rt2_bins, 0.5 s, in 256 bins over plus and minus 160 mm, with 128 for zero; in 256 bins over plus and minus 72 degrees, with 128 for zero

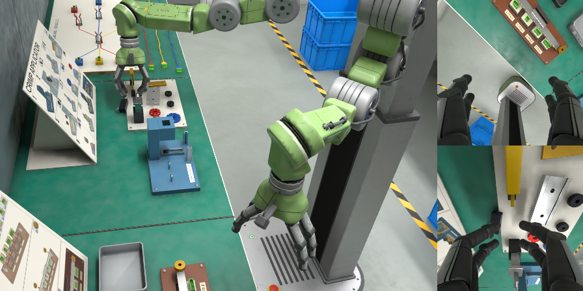R 574 -331 866, 2 25 -97, -100 4 -1, 30, tips 19 -23 147, 18 23 147, -18 23 146, -18 -29 148. L 386 461 998, -1 0 -100, 65 -76 0, 126, tips 18 74 147, 18 -74 147, -18 -74 147, -18 74 147. Base. Camera 682 970 1681, -24 -74 -62, -96 26 7

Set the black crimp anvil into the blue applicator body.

0 127 98 128 120 128 128 194 128 128 128 128 128 128 128 128 128 128 129 128 128 128 128 128 128 128 0 128 128 128 128 128 128 128 128 128 128 128 128 128 128 128
